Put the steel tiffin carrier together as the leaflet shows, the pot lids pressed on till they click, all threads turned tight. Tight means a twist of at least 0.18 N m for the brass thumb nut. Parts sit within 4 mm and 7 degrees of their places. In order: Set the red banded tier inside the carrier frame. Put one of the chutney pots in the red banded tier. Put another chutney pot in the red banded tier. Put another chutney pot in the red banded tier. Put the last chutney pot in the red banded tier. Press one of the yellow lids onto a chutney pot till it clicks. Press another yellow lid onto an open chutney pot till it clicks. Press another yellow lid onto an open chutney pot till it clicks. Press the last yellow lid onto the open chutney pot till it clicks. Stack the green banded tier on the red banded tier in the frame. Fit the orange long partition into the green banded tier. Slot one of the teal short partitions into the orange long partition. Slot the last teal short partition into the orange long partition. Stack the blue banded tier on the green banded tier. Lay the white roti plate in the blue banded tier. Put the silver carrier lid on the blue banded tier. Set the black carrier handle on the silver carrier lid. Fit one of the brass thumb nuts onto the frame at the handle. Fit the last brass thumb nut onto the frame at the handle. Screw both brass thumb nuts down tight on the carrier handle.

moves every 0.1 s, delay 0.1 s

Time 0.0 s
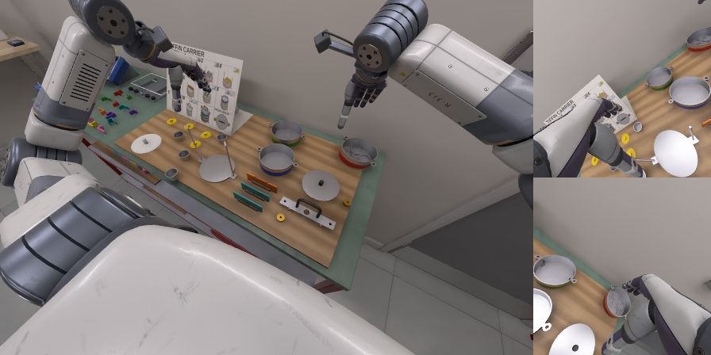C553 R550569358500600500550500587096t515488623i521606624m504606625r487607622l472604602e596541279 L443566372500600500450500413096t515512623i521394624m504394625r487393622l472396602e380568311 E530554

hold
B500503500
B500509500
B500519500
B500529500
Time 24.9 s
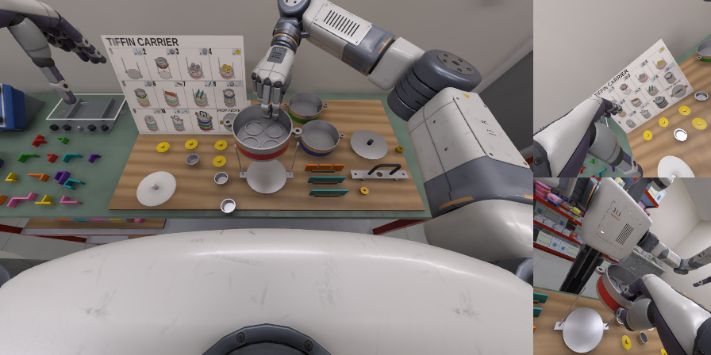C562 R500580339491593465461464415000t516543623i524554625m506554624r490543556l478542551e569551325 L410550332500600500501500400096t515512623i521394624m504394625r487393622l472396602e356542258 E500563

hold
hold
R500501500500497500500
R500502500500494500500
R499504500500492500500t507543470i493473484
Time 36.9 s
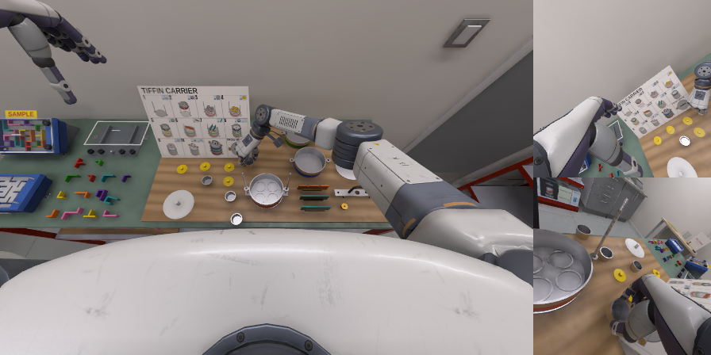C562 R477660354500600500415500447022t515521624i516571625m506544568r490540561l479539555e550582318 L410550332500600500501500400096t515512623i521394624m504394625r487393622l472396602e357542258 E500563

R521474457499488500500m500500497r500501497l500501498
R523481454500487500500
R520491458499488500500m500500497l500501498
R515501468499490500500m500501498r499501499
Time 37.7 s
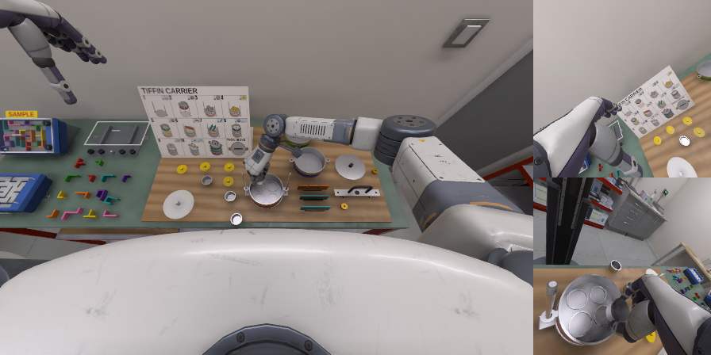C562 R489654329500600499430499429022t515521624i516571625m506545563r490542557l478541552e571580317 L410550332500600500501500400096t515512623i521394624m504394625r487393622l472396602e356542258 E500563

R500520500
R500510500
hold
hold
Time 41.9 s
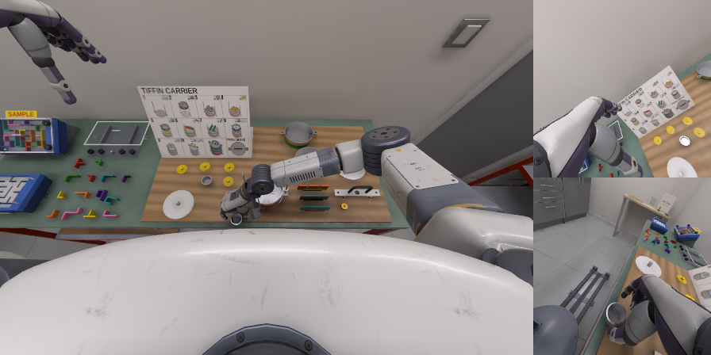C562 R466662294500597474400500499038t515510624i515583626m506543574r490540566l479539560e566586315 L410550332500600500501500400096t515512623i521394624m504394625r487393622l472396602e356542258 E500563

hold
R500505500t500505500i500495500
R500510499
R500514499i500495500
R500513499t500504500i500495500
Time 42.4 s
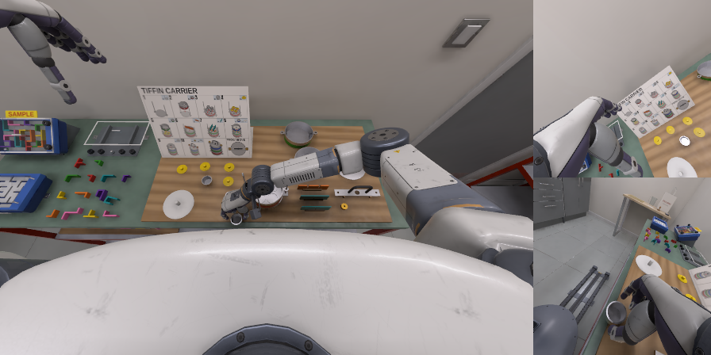C562 R467665294500597475400500499032t515514625i515579626m506543574r490540566l479539560e566587314 L410550332500600500501500400096t515512623i521394624m504394625r487393622l472396602e356542258 E500563

Ri500495500
R500503500t500504500i500494500
Rt500504500i500494500
Rt500504500i500494500
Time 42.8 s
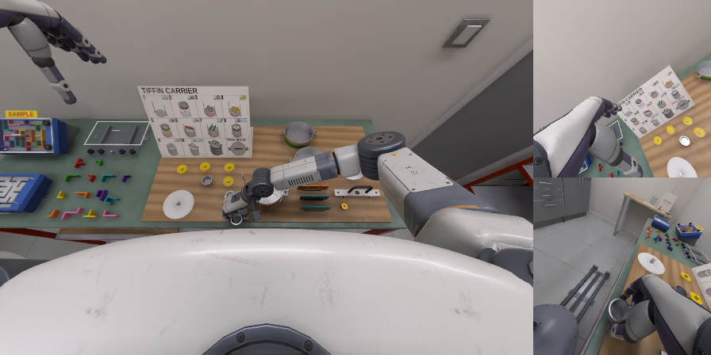C562 R467667294500597475400500499026t515518625i515574626m506543574r490540566l479539560e566588314 L410550332500600500501500400096t515512623i521394624m504394625r487393622l472396602e356542258 E500563

Rt500504499i500495499
Rt501512498i502488497m500500498r500500498l500500498
Rt502519496i503481495m500500497r500500497
R501494500t501520496i502481495m500500497l501500497
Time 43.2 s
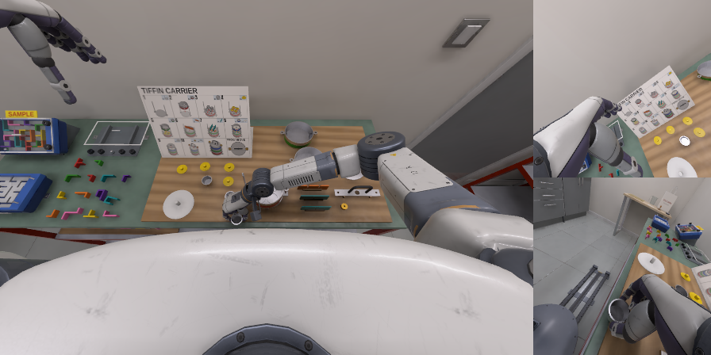C562 R467667294500597475400500499023t515519624i516570625m506543572r490540564l479539558e566589314 L410550332500600500501500400096t515512623i521394624m504394625r487393622l472396602e356542258 E500563

R501484500t502522495i502480494m500500497r500500497
R505469504500497501500t502521495m500500497r500500497l501501497e508479510
R512457509500492501500m500500497r500500497
R521453514500486500500m500500497r500500497l500500498
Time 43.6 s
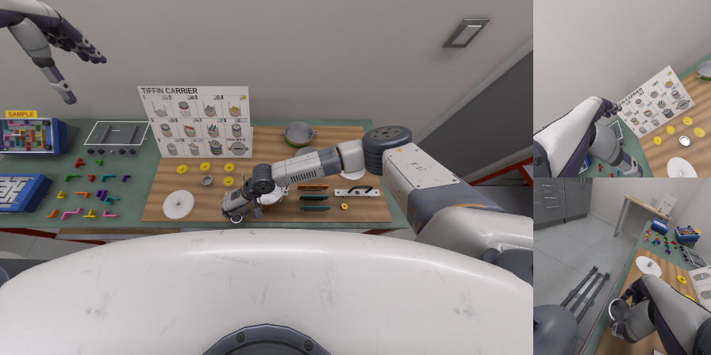C562 R468660295500597475400499496022t515520624i516570625m506543569r490540561l479540555e567585315 L410550332500600500501500400096t515512623i521394624m504394625r487393622l472396602e356542258 E500563

R528456517501482500500m500500497r500501497l500500498
R531466520501479500500
R532474521500478500500m500500497l500501498
R532481521499478499500m500501498r499501499
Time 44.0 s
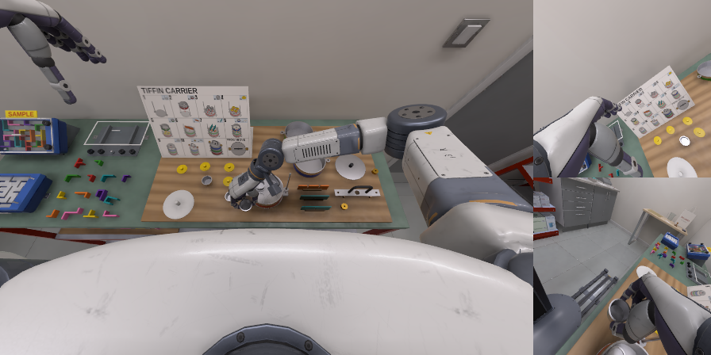C562 R478644302506597477404499473022t515520624i516570625m506543565r491541558l479540553e575573319 L410550332500600500501500400096t515512623i521394624m504394625r487393622l472396602e356542258 E500563

R533486521499478499500
R532493521499479499500
R532500521499479499500m500501499r500501499l500501499
R530509520499480499500
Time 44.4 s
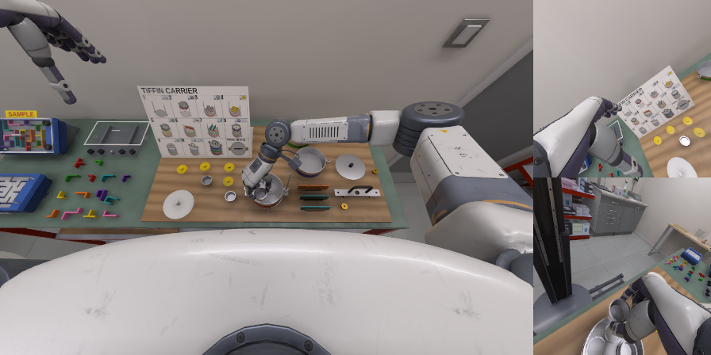C562 R491639310513597479415500447023t515520624i516570625m506544563r490542557l478541552e579571318 L410550332500600500501500400096t515512623i521394624m504394625r487393622l472396602e356542258 E500563

R526518517499482499500e494504501
R518530512499487499500e490510500
R511542507499492499500e487518497
R505547503e486523495
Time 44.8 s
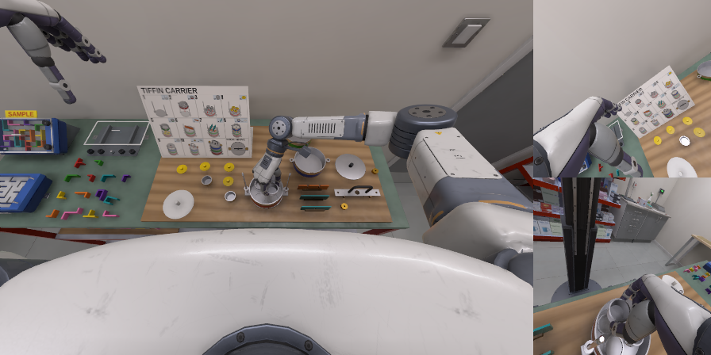C562 R501650316518596480429499429023t515520624i516570625m506545563r490542556l478542551e576575318 L410550332500600500501500400096t515512623i521394624m504394625r487393622l472396602e356542258 E500563

R502540501
R500525500501500500500
R500512500
hold
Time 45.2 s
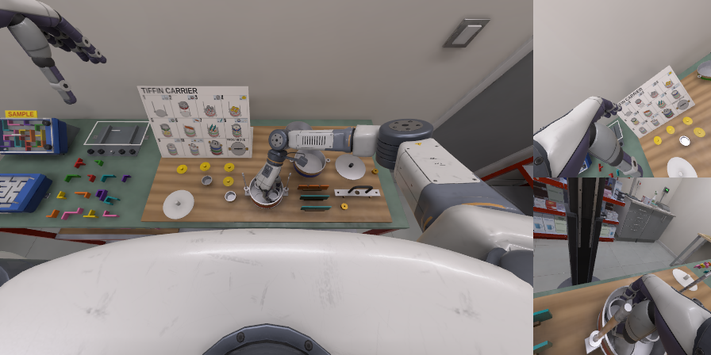C562 R501661317519596481430499429023t515520624i516570625m506545563r490542556l478542551e573581316 L410550332500600500501500400096t515512623i521394624m504394625r487393622l472396602e356542258 E500563

hold
hold
R499502498501500501500
R498505497502500501500
R498507497
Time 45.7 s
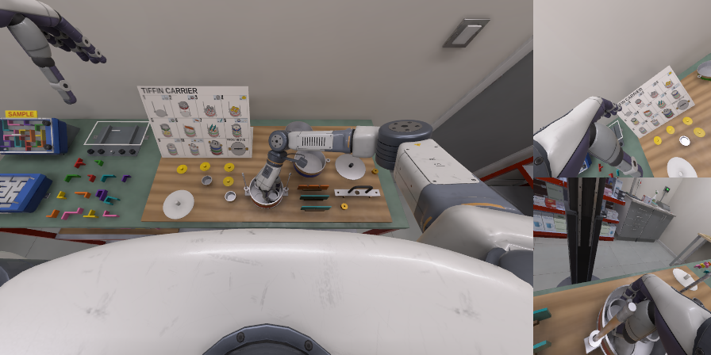C562 R501662316518597482430499429023t515520624i516570625m506545563r490542556l478542551e573581316 L410550332500600500501500400096t515512623i521394624m504394625r487393622l472396602e356542258 E500563

R499508499
Rt503521495r500501500
R500503500
hold
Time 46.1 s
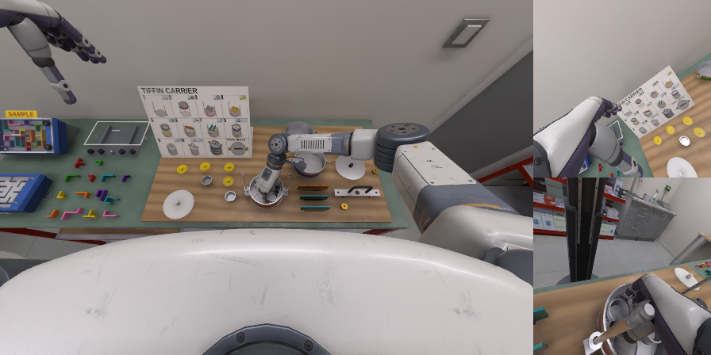C562 R501665316518597483430500429023t515520624i516570625m506545563r490543556l478542551e573582315 L410550332500600500501500400096t515512623i521394624m504394625r487393622l472396602e356542258 E500563

R500500500
hold
Lm500501500
Li498500500m500515500r500508501l500501501
Li496500500m500547485r500538496l502520507
Li495500500m501554465r502562471l505552498
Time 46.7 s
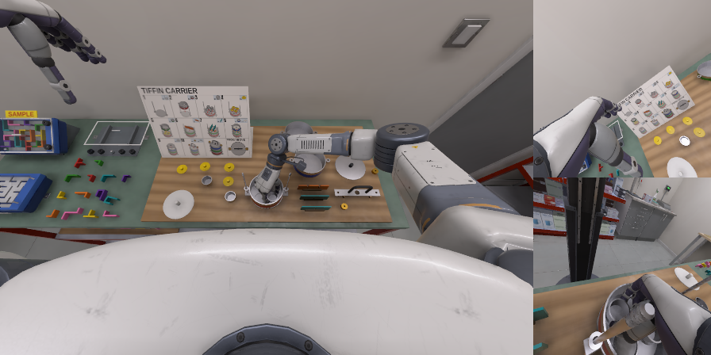C562 R501665316518597483430500429023t515520624i516570625m506545563r490543556l478542551e573582315 L410550332500600500501500400096t515512623i521394624m504399625r487395622l472396602e356542258 E500563

Lm502539454r503551451l507561471
Li498500500m502516466r503523453l505538452
Lm501504484l502511465
Ll500499484
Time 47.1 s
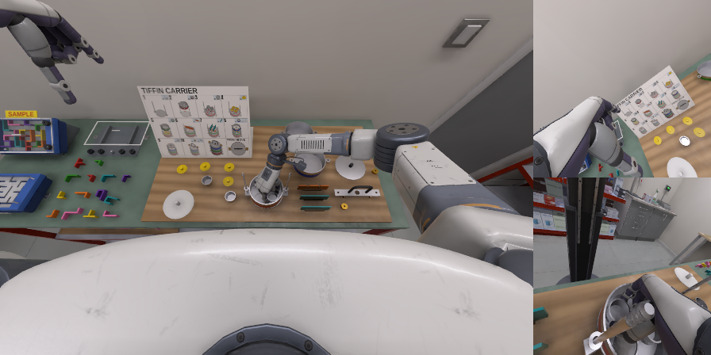C562 R501665316518597483430500429023t515520624i516570625m506545563r490543556l478542551e573582315 L410550332500600500501500400071t515512623i516396624m506455579r490460575l479462576e356542258 E500563

Lr500500498
Rt501511498i501490498 L501505500500502500500t500489501i500511501r500500499l500500497
R500498500t501500500i500499500 L503513500499504500500i500511502
R500493500t500498500i500502500 L505525501498509500500t500486501i500514501
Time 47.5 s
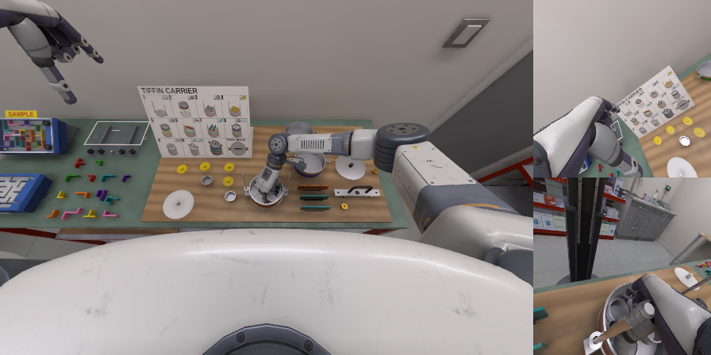C562 R501665316518597483430500429024t515519624i515571625m506545563r490543556l478542551e573582315 L410551332500600500500500400061t515506624i515402625m506456575r490460567l478461560e356542257 E500563

R500485500t500496500i500504500 L507538502497514499500t500488500i500512500
R500476501t499491500i500511500m500499503r500499502l500499501 L509548502497517498500t500494500i500505500m500500499r500500499
R500468502t500491500i500511500m500499506r500500504l500500503e509480506 L510552501497518498500t501475498i501523498m500500497r500500497l501499498
R503465508501503500500t500496500i500507500m500500506r500499504l500499504 L511553501497518498500t500494500i500506500m500501500r500500499l501500500
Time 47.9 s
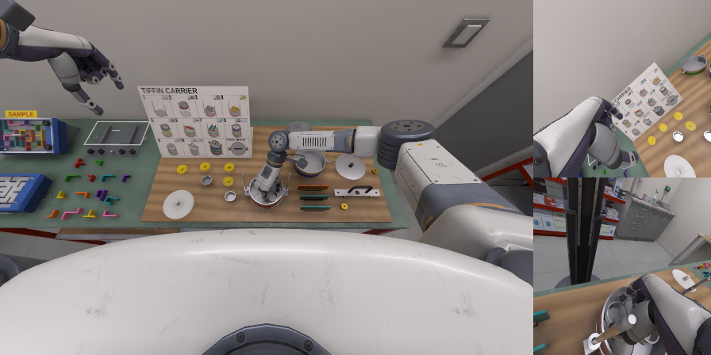C562 R501659316518597483430500429032t515514624i515577626m506545563r490543557l478542551e575580316 L413563332501600496484497401043t515494624i515414626m506456574r490460566l478461560e355544253 E500563

R507467519502506500500i500502500m500500506r500497504l501497504 L511553502497519498500t501475496i502524496m500500499r500500499l500500499
R513470531503510500500m500500505r500497504l501498504 L511554503497519497500t499509500i499490500m500500501r500500502l500500501
R518472541504513501500m500499504r500498503l501499504 L511554503497519497500m500500501
R524474544505516501500r500500502e524480497 L511554503497519497500
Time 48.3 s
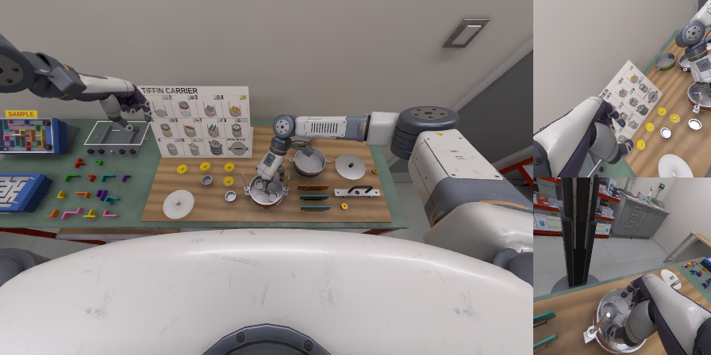C562 R504645324516597485424502435039t515510624i515584626m506544572r490540563l479539557e582570317 L418586333502600491457493410024t515480624i516426625m506456573r490460566l479461559e355547251 E500563

R528475544505518501500r500500502 L511553502497519497500
R532476540506519501500m500500501l500500501 L511554502497519497500i500499500
R535477535506519501500r500501501 L511554502498518496500
R538479528506519501500r500501501 L511554502498518496500e506515521
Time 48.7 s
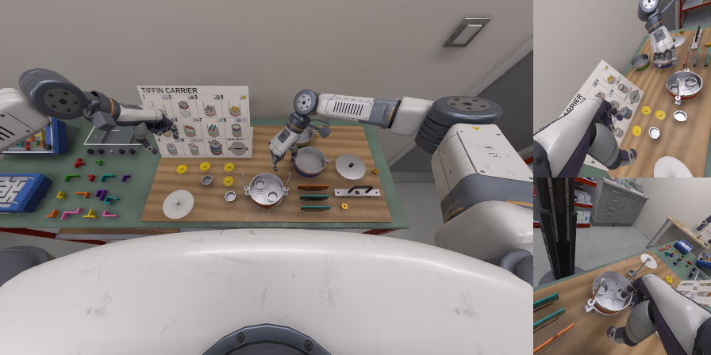C562 R515635341511599488410505456039t515510624i515584626m506543574r490539565l479539559e594563314 L422607333504599486436492424038t515490624i515417625m506457574r490460566l479461559e356552257 E500563

R541480522505519501500 L511555502498518496500
R543481515505519502500 L510554502498518496500
R546482508505519502500e541484469 L510555501497518496500
R549483502505520502500 L510555502498518496500
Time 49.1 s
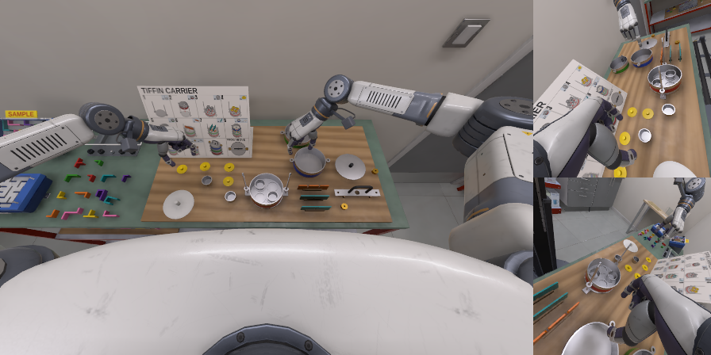C562 R530628349507600493402505480039t515510624i515584626m506543574r490540566l479539560e609558304 L426629334505598481419494442038t515490624i515417625m506457574r490460566l479461559e360560266 E500563

R552483495504520503500 L511555502498518496500
R553484489503519503500 L510554502498517496500
R553485484503518503500 L510552502498516495500
R545488483503515502500 L508545501499513496500
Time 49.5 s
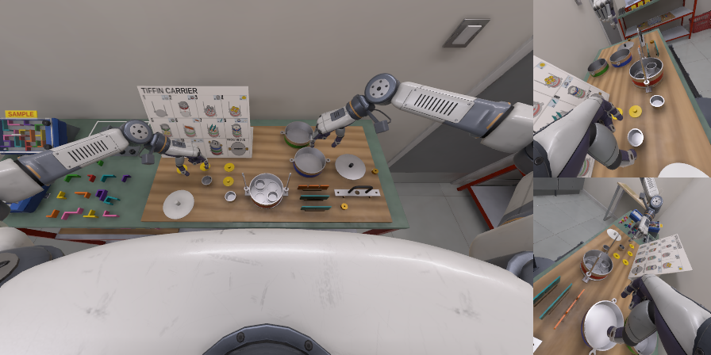C562 R548622348502600497400502504039t515510624i515584626m506543574r490540566l479539560e621555291 L430647335506597477408496460038t515490624i515417625m506457574r490460566l479461559e365570273 E500563

R534492485502511501500 L505534500500509498500
R520495491501506501500 L502521500500505499500
R509498496 L500510501
hold
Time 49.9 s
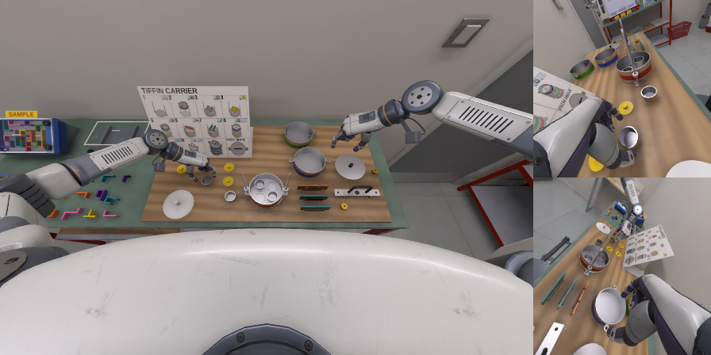C562 R562618343500600500402500520039t515510624i515584626m506543574r490540566l479539560e630552275 L432661335507597475404500473038t515490624i515417625m506457574r490460566l479461559e371579279 E500563

hold
hold
L500499500
hold
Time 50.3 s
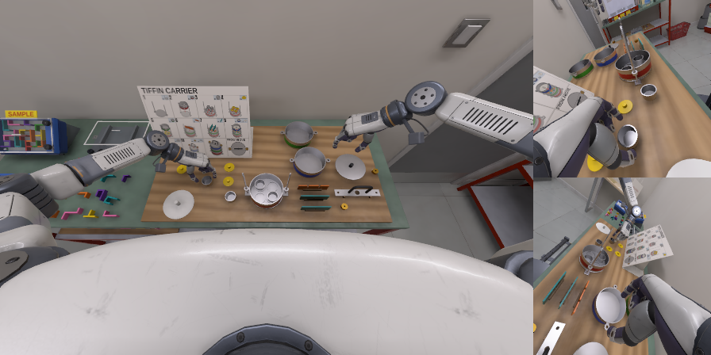C562 R562618342499600500402499520039t515510624i515584626m506543574r490540566l479539560e630552274 L432662335507597475404500473038t515490624i515417625m506457574r490460566l479461559e372580279 E500563

L500499500
hold
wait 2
L500505501t500494500i500505500
L500511501500499500500
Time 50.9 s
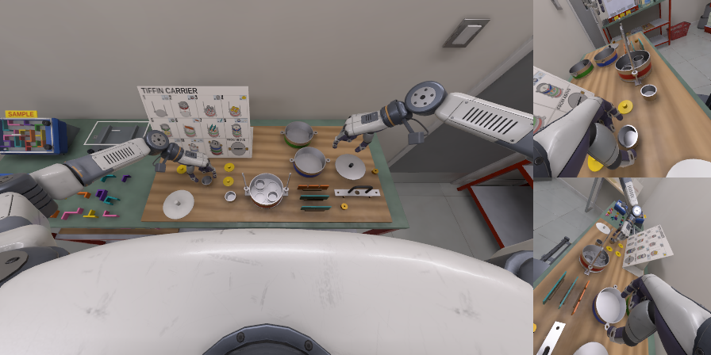C562 R562618342499600500402500520039t515510624i515584626m506543574r490540566l479539560e630552274 L432662335507597475404500473038t515490624i515417625m506457574r490460566l479461559e372580279 E500563

L501514500i500505500
L500513500t500496500i500505500
L500508500i500505500
Lt500497500i500505500
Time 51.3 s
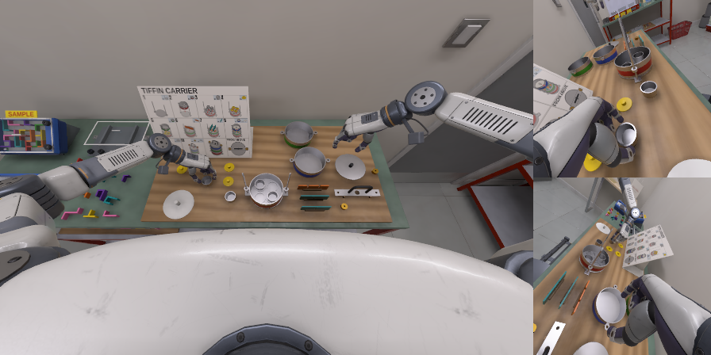C562 R562618342499600500402500520039t515510624i515584626m506543574r490540566l479539560e630552274 L432667335507597475404500472028t514483624i515424625m506457574r490460566l479461559e374583279 E500563

Lt501497500i500505500
L500500500t501496500i500505500
Lt500497500i500503500
Lt500490498i501510498m500500498r500500498l500500498
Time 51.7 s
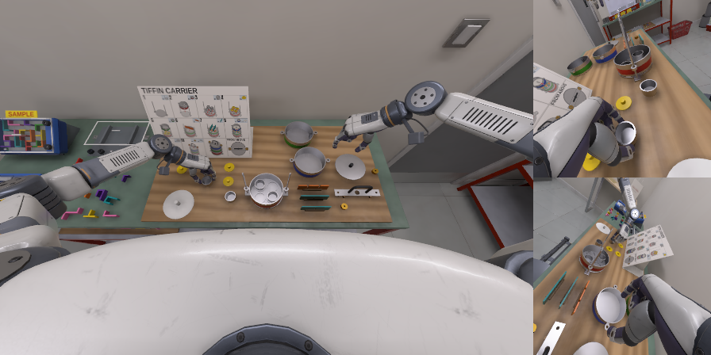C562 R562618342499600500402499520039t515510624i515584626m506543574r490540566l479539560e630552275 L432667335507597475404500472024t515481624i515427626m506457574r490460566l479461559e374583279 E500563

Lt501482497i502517496m500500497r500500497
L501496501500501500500t502481496i503519495m500500497l501500497e499495503
L503489502t502479496i503521495m500500497r500500497
L512482507501504500500t501480495m500500497r500500497l501499498
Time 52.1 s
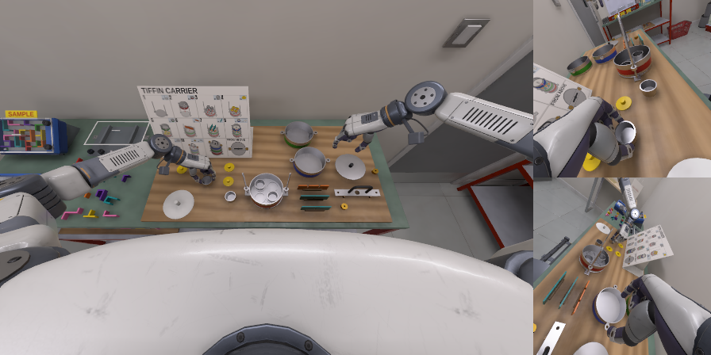C562 R562618342500600500402500520039t515510624i515584626m506543574r490540566l479539560e630552274 L432666336507597475404500473022t515480624i516429625m506457570r491460563l479461556e373581280 E500563

L525480514501509500500m500500497r500500497l500500498
L538480520501515500500m500500497r500500497l500500498
L546482523501518500500
L550484519501520500500i502521494m500500497r499500497l500499498e536503539
